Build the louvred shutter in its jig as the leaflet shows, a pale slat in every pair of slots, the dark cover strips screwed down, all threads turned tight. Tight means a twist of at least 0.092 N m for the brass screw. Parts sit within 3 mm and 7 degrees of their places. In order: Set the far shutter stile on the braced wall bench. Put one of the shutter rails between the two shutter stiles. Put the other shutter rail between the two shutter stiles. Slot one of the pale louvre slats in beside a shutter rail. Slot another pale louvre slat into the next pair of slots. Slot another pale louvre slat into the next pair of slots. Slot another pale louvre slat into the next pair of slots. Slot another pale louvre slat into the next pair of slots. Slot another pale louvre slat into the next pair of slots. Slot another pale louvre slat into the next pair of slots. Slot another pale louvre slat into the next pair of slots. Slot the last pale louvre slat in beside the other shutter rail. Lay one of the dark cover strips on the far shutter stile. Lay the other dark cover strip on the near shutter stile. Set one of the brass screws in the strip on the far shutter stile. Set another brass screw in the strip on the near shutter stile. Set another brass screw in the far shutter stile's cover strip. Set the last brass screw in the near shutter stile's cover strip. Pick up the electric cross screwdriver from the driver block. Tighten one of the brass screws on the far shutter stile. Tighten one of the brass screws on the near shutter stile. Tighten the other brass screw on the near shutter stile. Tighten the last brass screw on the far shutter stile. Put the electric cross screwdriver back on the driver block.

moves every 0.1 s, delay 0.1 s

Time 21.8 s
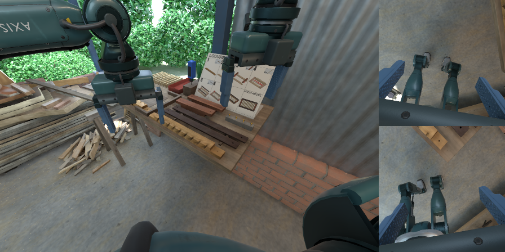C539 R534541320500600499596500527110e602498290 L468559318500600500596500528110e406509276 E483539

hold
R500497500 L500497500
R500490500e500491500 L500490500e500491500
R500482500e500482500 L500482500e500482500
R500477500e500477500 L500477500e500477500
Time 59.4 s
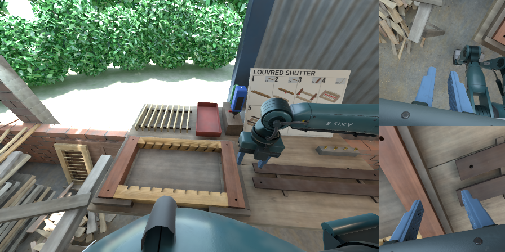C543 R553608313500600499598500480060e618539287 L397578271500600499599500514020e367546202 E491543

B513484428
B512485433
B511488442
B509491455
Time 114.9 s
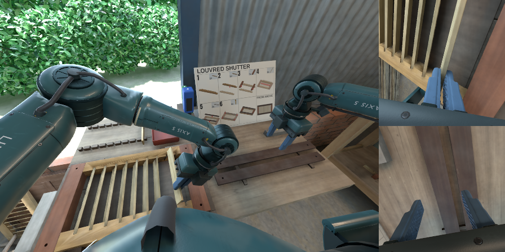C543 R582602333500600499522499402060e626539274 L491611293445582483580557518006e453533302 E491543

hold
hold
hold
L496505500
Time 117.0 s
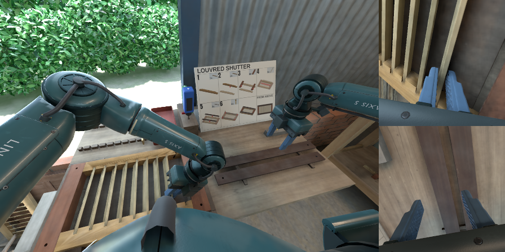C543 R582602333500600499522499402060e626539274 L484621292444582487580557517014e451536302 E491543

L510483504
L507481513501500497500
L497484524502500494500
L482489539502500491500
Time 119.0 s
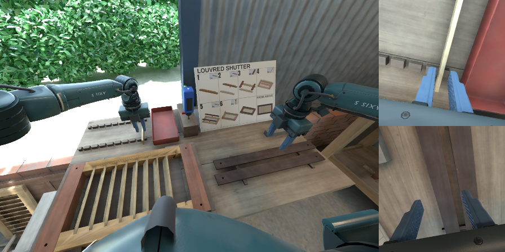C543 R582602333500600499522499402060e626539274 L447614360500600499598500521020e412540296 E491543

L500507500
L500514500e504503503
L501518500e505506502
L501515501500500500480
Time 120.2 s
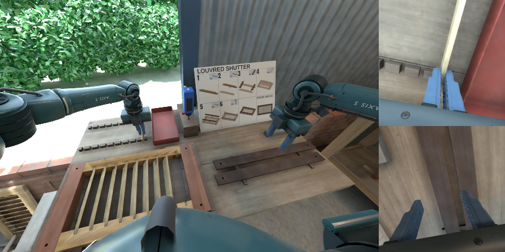C543 R582602333500600499522499402060e626539274 L447618360500600499598500521006e413542297 E491543

L516477481498499505500
L528490468497499509500
L538498457496500512500
L543498451496500513500
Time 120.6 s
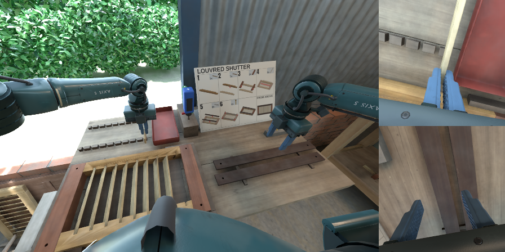C543 R582602333500600499522499402060e626539274 L455610351491600497597509522006e413535297 E491543

L545498447496500513500e529486508
L545499446495500514500e538488509
L545498447495500514500
L546498447495499514500
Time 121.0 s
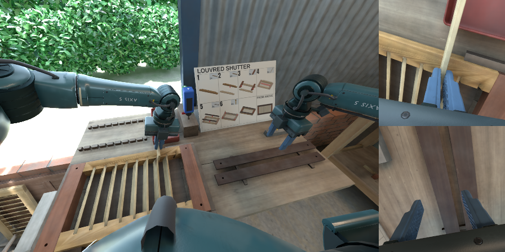C543 R582602333500600499522499402060e626539274 L473609329472596491593529521006e424529300 E491543

L546498447495499513500
L545499447495500513500
L542502451496500513500
L538506456497500512500
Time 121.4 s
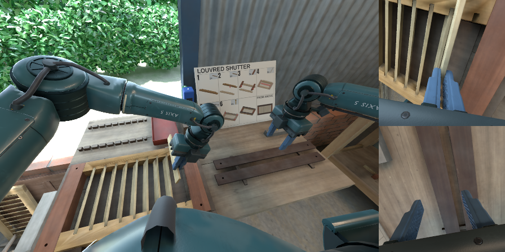C543 R582602333500600499522499402060e626539274 L492608307454588486586548518006e446530302 E491543

L527506469498500508500
L515502483498500504500
L505500494
hold
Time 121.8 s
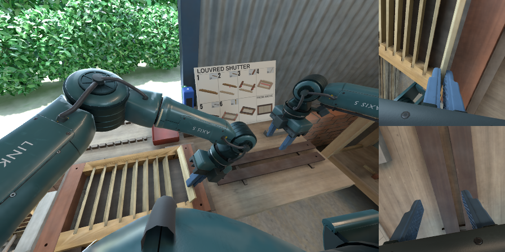C543 R582602333500600499522499402060e626539274 L501610295445582483580558517006e462534300 E491543

hold
L497505500
L494509499
L493509501500499500500
L494506502
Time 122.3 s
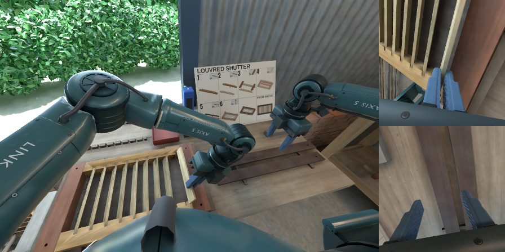C543 R582602333500600499522499402060e626539274 L500612295445582483580557517006e462535300 E491543

L493510501501501500500
L490515498502502501500e496502501
Re500500500 L488517497503502501500e496503501
L489516497e495503501
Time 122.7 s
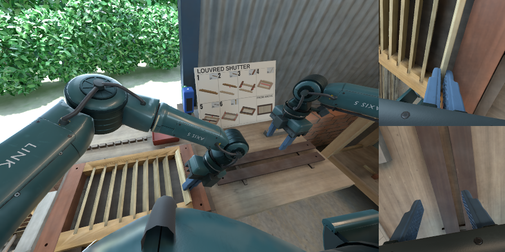C543 R582602333500600499522499402060e626539274 L497616295445582484580558517006e460537301 E491543

L493511498e496504501
Le499499500
L500501500501500500500
L500500500
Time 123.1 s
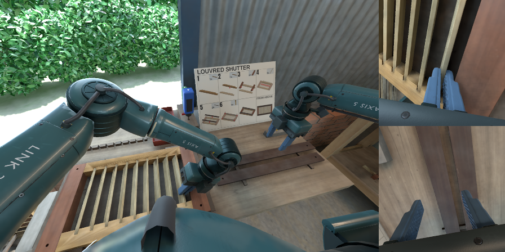C543 R582603333500600499522499402060e626539274 L494621294444582486580557517006e459538301 E491543

hold
R500502500500500500487
R500514500 L499499500
R500526500 L498499499500500500510
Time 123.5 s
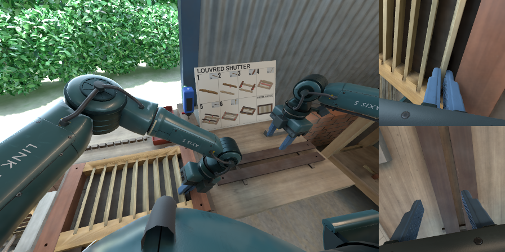C543 R582602333500600499522499402055e626539274 L494620294444582487580557517006e459537301 E491543

R500533500 L498499500500500500507
R500531500
R500520500 L501501500
L501500500
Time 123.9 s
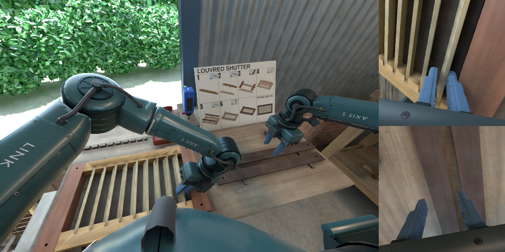C543 R582614333500600499522499402047e626541276 L493620294444582487580557517015e459537301 E491543

R500501500 L505494501
L510486502
L510477504
L504474505500500498500
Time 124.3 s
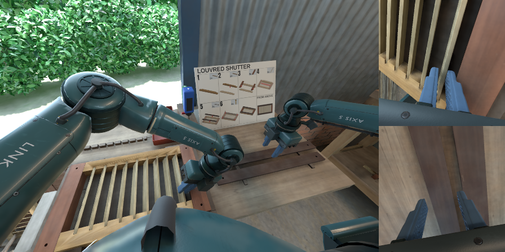C543 R582616333500600499522499402047e626542276 L495617294444582487580557517013e460535300 E491543

L482476507501500495500
L459480509501501493500
L442482510502501491500
L436482509502501490500
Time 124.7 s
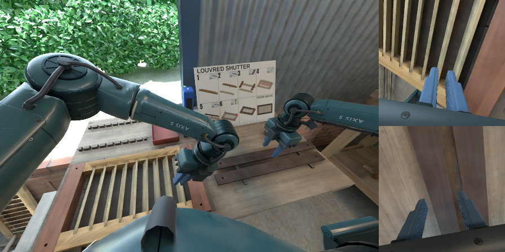C543 R582616333500600499522499402047e625542276 L489607297449585488584552517013e449528301 E491543

L434480507502501490500
L432479504502501490500e415480468
L431478494502501489500e413483454
L432478483502502489500e414490441
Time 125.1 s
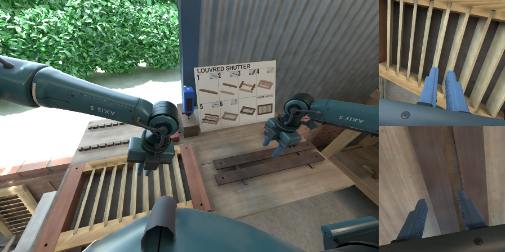C543 R582616333500600499522499402047e626542276 L462599301463592492591538518013e414519294 E491543

L436479474501502490500e421498430
L440480470501501490500e431508420
L443481469501501491500e440518412
L444481469501501491500e453531408
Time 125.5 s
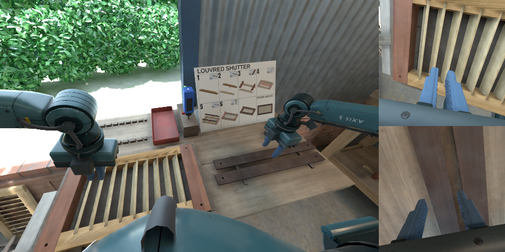C543 R582616333500600499522499402047e626542276 L435590292478597495596522516013e381517265 E491543

L445481469501501491500e467541406
L446482470501501491500
L448483471501501492500
L451484473501501493500
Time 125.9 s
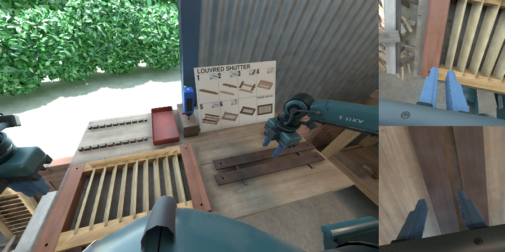C543 R582616333500600499522499402047e626542276 L413583280492600499599508515013e365534226 E491543

L464488479500501495500
L479493487500500497500
L490496495499500499500
hold
